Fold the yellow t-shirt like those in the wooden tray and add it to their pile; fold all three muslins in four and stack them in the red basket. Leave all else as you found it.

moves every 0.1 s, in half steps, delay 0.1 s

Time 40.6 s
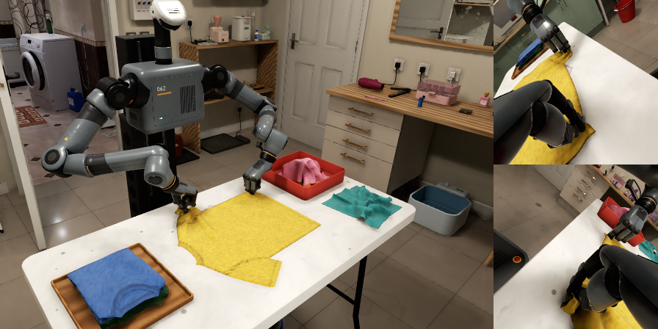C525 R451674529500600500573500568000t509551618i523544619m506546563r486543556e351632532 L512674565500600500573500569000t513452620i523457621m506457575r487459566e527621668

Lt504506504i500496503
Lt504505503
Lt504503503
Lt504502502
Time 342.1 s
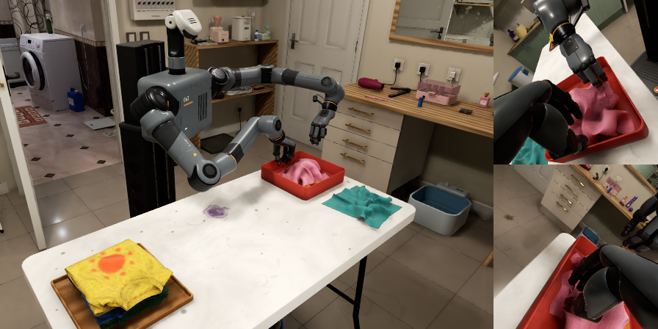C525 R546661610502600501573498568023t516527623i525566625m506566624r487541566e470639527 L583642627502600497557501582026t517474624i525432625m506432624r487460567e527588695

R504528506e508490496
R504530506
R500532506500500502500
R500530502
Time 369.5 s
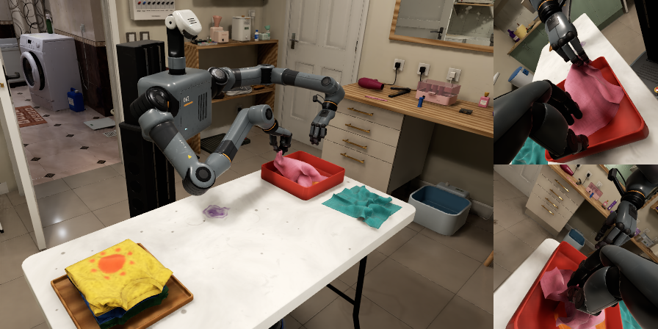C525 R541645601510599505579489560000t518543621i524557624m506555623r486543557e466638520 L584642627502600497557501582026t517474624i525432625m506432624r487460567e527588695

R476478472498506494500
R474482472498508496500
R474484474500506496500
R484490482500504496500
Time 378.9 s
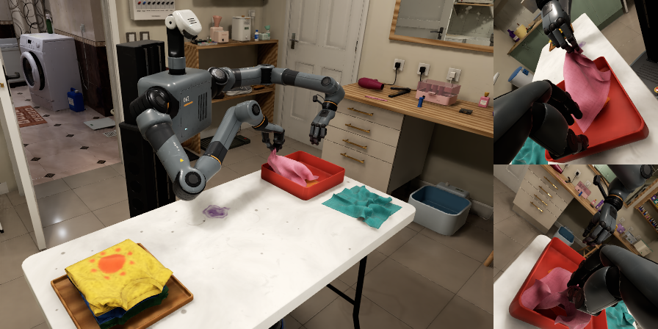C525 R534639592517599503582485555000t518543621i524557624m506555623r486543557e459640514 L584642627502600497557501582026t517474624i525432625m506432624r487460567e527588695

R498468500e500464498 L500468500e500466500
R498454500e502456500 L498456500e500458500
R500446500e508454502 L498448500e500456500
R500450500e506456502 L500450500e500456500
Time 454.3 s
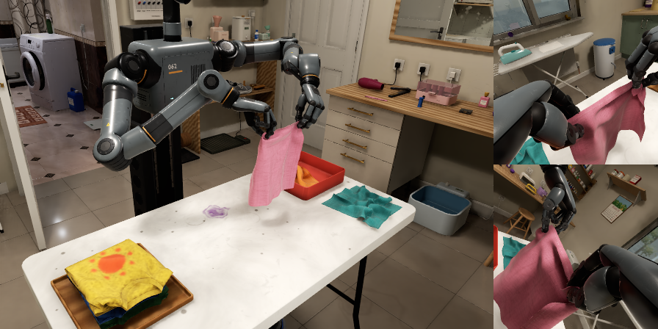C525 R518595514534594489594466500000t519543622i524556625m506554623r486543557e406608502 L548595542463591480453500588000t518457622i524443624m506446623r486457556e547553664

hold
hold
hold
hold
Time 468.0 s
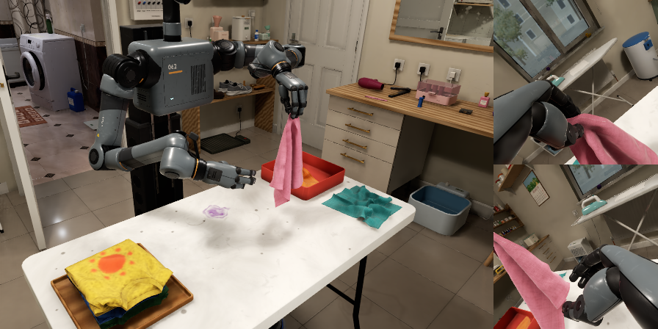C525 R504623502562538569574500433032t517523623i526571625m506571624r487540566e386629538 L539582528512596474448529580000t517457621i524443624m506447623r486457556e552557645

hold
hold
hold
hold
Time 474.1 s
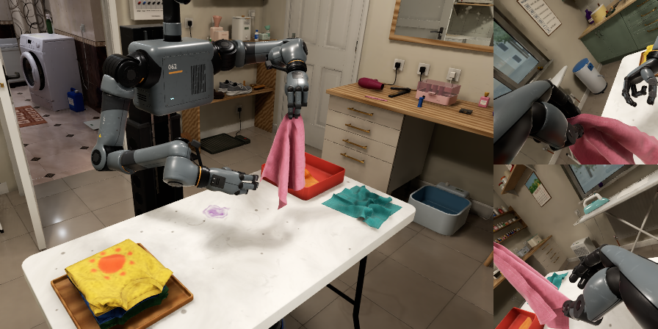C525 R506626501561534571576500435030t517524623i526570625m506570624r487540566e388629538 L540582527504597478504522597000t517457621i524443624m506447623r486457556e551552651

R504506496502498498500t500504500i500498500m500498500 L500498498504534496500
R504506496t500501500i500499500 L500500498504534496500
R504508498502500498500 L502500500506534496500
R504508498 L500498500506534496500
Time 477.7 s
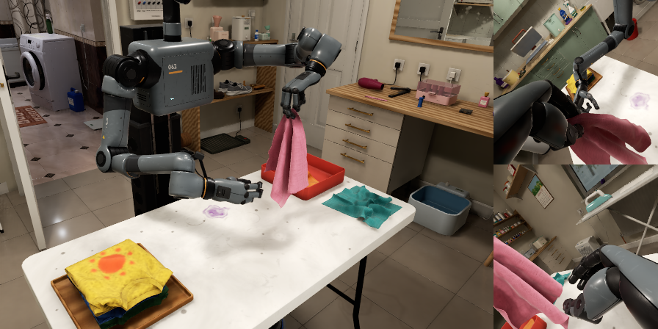C525 R510631500561527574577500437025t517526623i525567625m506567624r487540566e393630536 L539582527499600491582506557000t517457621i524443624m506447623r486457556e553554629

R493502578504508496500t500501500m500499500
R499502576502508496500t501500500m500501500
R507502568502510496500t500504499i500498499m500498499e477500552
R513504562504510496500t500501500i500499500m500499500e477498538
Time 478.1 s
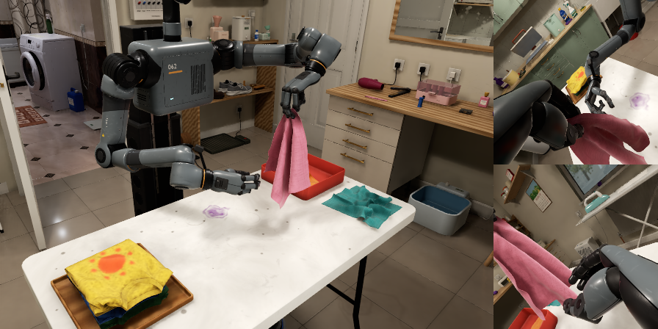C525 R509632516566525571573500432024t517527623i525566625m506567624r487540566e387631550 L539582528499600491582506557000t517457621i524443624m506447623r486457556e553554629

R521504558504506498500i500501500e484496518
R527502556502504498500e496500514
R531502552502504498500i500501500e506502514
R533504547502504498500e510502512
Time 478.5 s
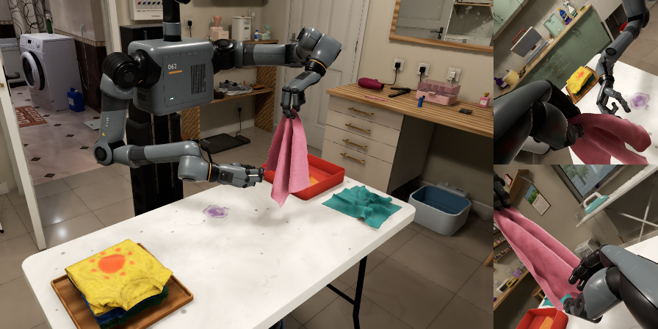C525 R514633528570522568570500428022t517528623i525566625m506566624r487540566e384631555 L539582527499600491582506557000t517457621i524443624m506447623r486457556e553554629

R531504538e512502502
R529502532e512502494
R528504526e512502490
R524504524500502500500e512502490
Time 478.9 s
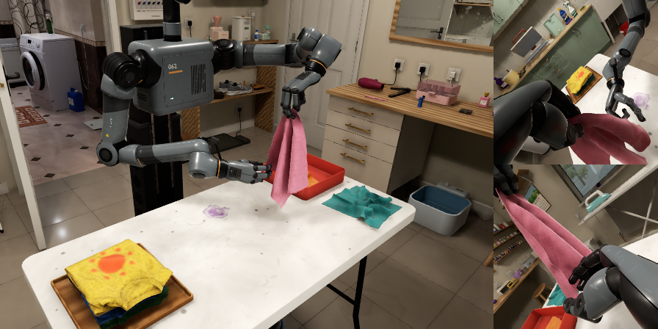C525 R521634536571521567569500427022t517528623i525567625m506566624r487540566e386631556 L539582527499600491582506557000t517457621i524443624m506447623r486457556e553554629

R522506522e510504496
R518504518e512502498
R510502510e508500500
Re502500500
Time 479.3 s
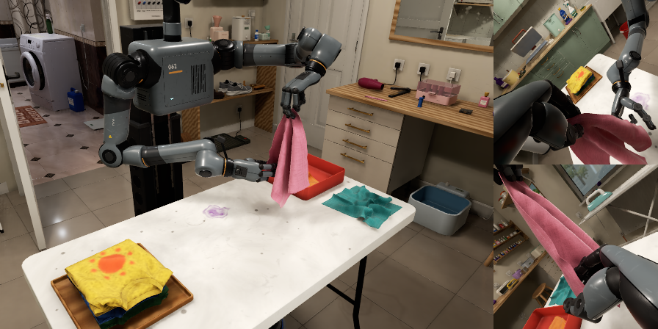C525 R525634541572521567568500427022t517528623i525567625m506566624r487540566e389632555 L539582527499600491582506557000t517457621i524443624m506447623r486457556e553554629

R500500500
hold
hold
hold
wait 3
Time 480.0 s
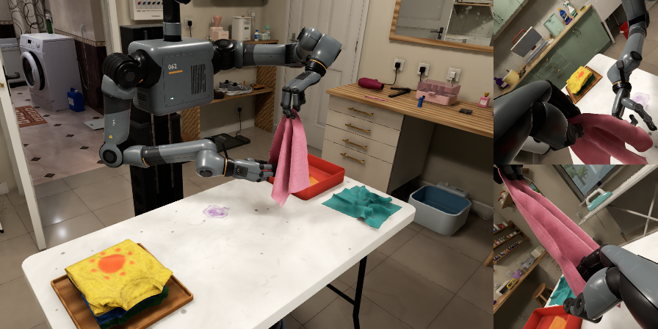C525 R525635541572521567568500427022t517528623i525567625m506566624r487540566e389632555 L539582527499600491582506557000t517457621i524443624m506447623r486457556e553554629

hold
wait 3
Rt500502500i500498500m500498500
Rt500505499
Rt500501500m500499500e498498488
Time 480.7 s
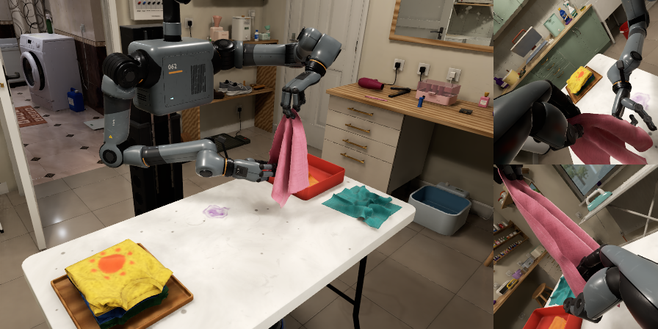C525 R525635541572521567568500427021t517529623i525566625m506565624r487540566e389632555 L539582527499600491582506557000t517457621i524443624m506447623r486457556e553554629

Rt500505499i500498499m500498499
Rt500499500i500499500m500500501
Ri500501500
Rt500499500i500501500m500501500
Rt501506498i500497499m500497498r500500499
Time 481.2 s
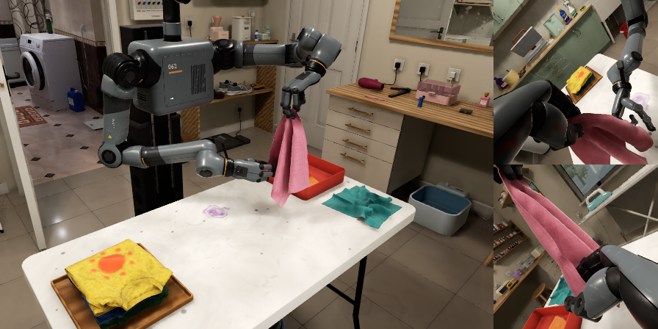C525 R525635541572521567568500427018t517530623i525564624m506564625r487540566e389632553 L539582527499600491582506557000t517457621i524443624m506447623r486457556e553554629

R502500500t500501500i500499500m500498499r500500501
Rt501506499i500497500m500495499r500500498
R500500500t501510497i500495499m500494498r500500497
Rt501514496i499493498m500492498
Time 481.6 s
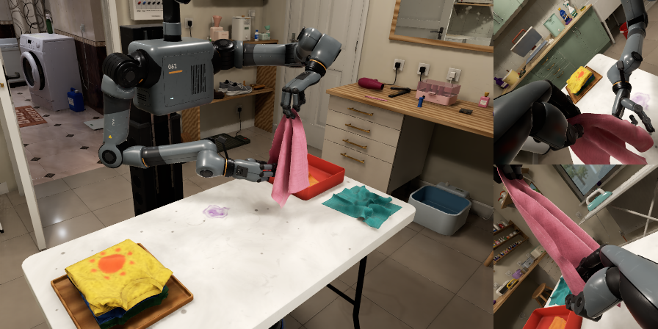C525 R526635541572521567568500427010t517535622i525562624m506560623r487540566e389632553 L539582527499600491582506557000t517457621i524443624m506447623r486457556e553554629

Rt499494502i500502501m500503502r500500502
Rt499495502i500501501m500502501r500500502
Rt500503500i500497500m500498500r500501499
Rt500496502i500501501m500501501r500500501
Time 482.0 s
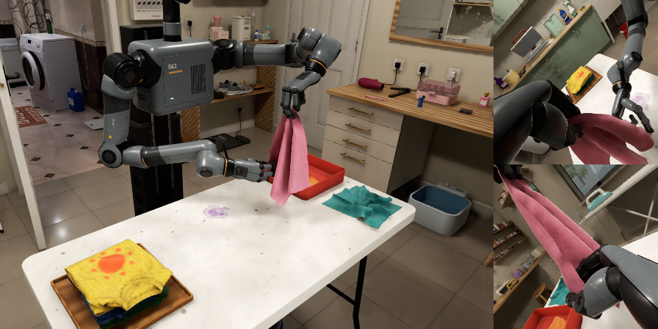C525 R526635541572521567568500427007t517536622i525560624m506559624r487540566e389632553 L539582527499600491582506557000t517457621i524443624m506447623r486457556e553554629

Rt500496501i500501500m500502501
Rt500501500i500499500m500499500r500500501
Rt500499500i500499500m500500501r500500501
Rt500498501i500501501
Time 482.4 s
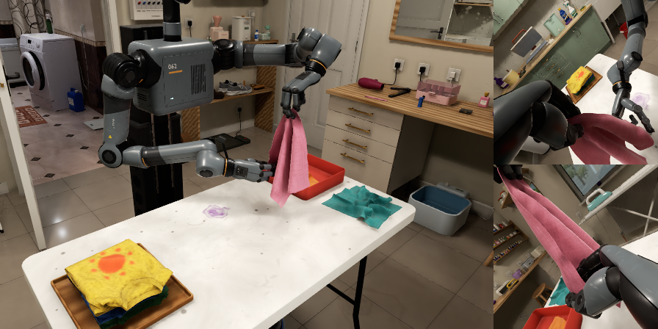C525 R526635541572521567568500427005t517537623i525559624m506558624r487540566e389632553 L539582527499600491582506557000t517457621i524443624m506447623r486457556e553554629

Rt500497501i500501500m500501500
Rt500504499i500498499m500497498r500500499
Rt500502500i500497500m500498500r500500501
Rt500505499i500498500m500498500r500500499
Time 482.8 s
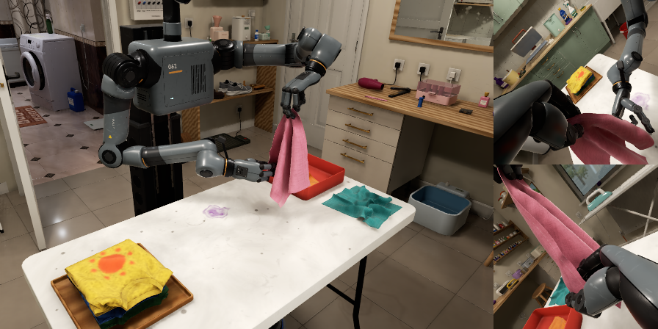C525 R526635541572521567568500427005t517537623i525558624m506557624r487540566e389632553 L539582527499600491582506557000t517457621i524443624m506447623r486457556e553554629

Rt501509497i500495499m500496499r500500497
Rt500498500i500501500m500501500r500501500
Rt500502499i500498499m500498499r500501500
Rt501508497i500495498m500496498r500500498
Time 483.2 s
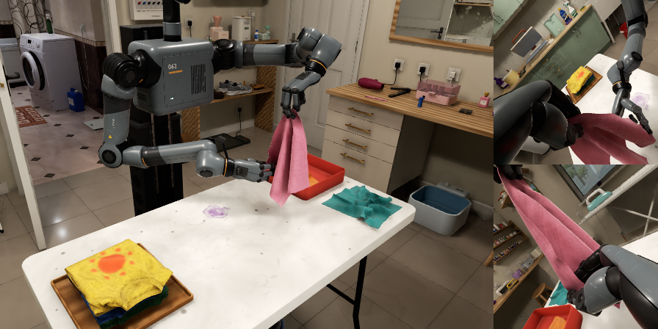C525 R526635541572521567568500427000t517540622i524557624m506555624r487541565e389632553 L539582527499600491582506557000t517457621i524443624m506447623r486457556e553554629

Rt501514495i499492497m500493497r500500497
Rr500500497
Rr500500497
hold
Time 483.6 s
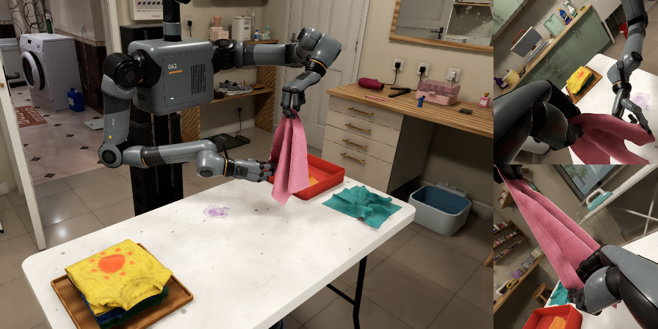C525 R526635541572521567568500427000t517543621i524556624m506551622r487541562e389632553 L539582527499600491582506557000t517457621i524443624m506447623r486457556e553554629

Rr500500497
hold
Rr500501497
hold
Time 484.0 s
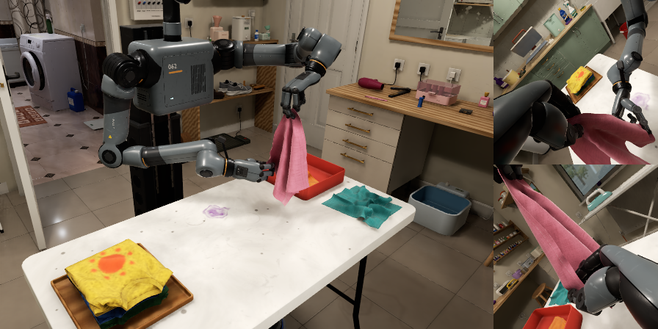C525 R526635541572521567568500427000t517543621i524556624m506551622r487541559e389632553 L539582527499600491582506557000t517457621i524443624m506447623r486457556e553554629

Rr500501498
Rr500501499
Rr500501499
hold
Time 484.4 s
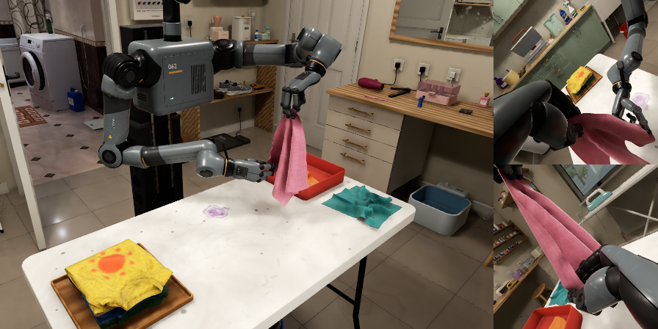C525 R526635541572521567568500427000t517543621i524556624m506551622r486542557e389632553 L539582527499600491582506557000t517457621i524443624m506447623r486457556e553554629

hold
hold
hold
hold
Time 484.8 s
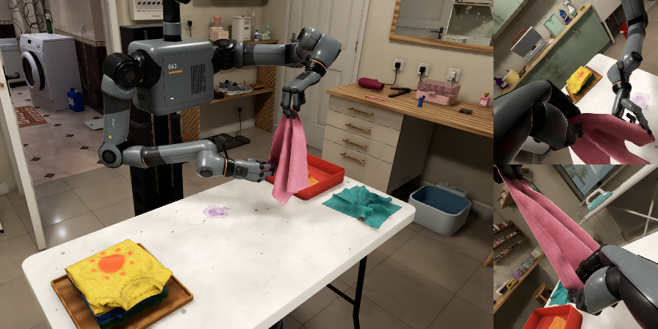C525 R526635541572521567568500427000t517543621i524556624m506551622r486543557e389632553 L539582527499600491582506557000t517457621i524443624m506447623r486457556e553554629

hold
hold
R484498488494498506500 L500502504500488502500
R470496474488496514500 L500504510498476504500
R463494467484496516500 L500506512496470504500
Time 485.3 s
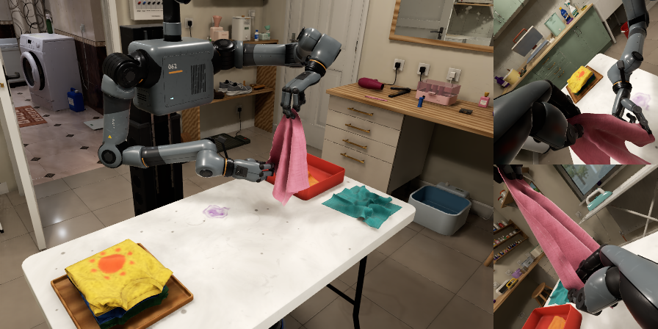C525 R525635540571523567568500427000t517543621i524556624m506551622r486543557e388632553 L540582528499600491580507560000t517457621i524443624m506447623r486457556e553554630

R464492469484496516500t502511496 L498506512496468504500
R464492471484496516500 L498508512498468504500
R466490469484496516500 L498510512498470504500
R468490470484496516500m500497498 L496512510498470504500
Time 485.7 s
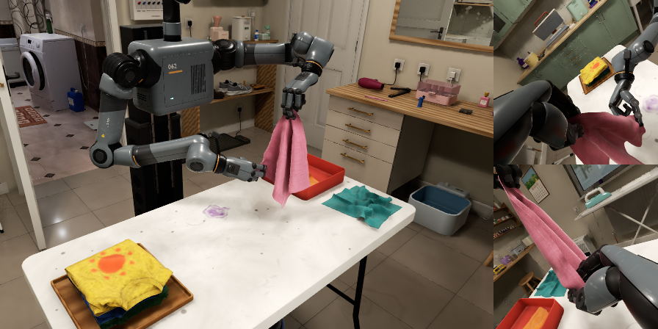C525 R517634533565539565571499429000t517543621i524556624m506551622r486543557e383630547 L539584530498599488564510576000t517457621i524443624m506447623r486457556e553554640

R468488470484496516500i499492497 L496512510496470504500
R468488472484496516500 L496512510496470504500
R470488474484496516500 L494512510498470504500
R470486474484496516500 L492512510500472504500e494486528
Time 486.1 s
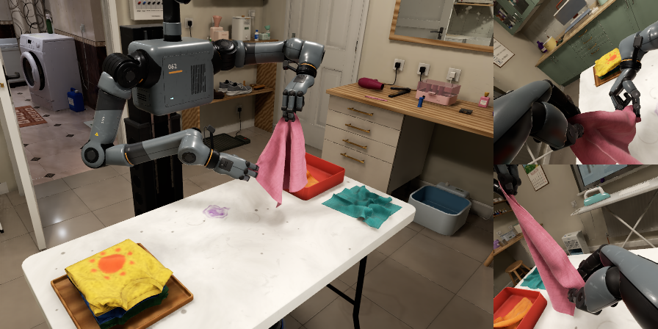C525 R509632526558554561572499431000t517543621i524556624m506551622r486543557e379627540 L539586532498599486545514588000t517457621i524443624m506447623r486457556e552553648

R470486472484496516500 L490514510500472506500e494488524
R472482474484496516500 L492516510500472504500e494492520
R472480474484496516500 L492520510502472504500e494494520
R472476474484498514500m500497499 L490520510502472506500
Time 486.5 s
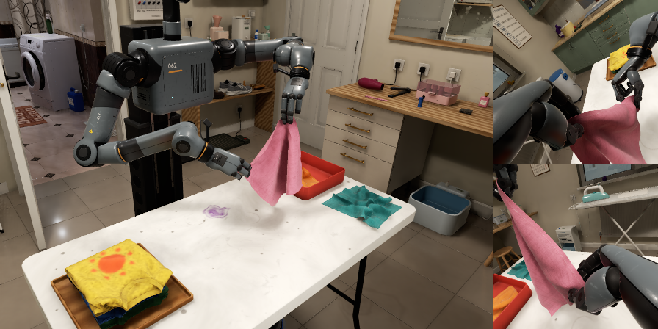C525 R503629520550567555574500433000t517543621i524556624m506551622r486543557e377623533 L537589534498599485524515596000t517457621i524443624m506447623r486457556e550551654

R472474476484498514500 L490520510500472506500
R474474478484496516500 L490518510500474504500
R476476480484496516500 L490520512502474504500
R480474480482496514500 L490520512502472506500
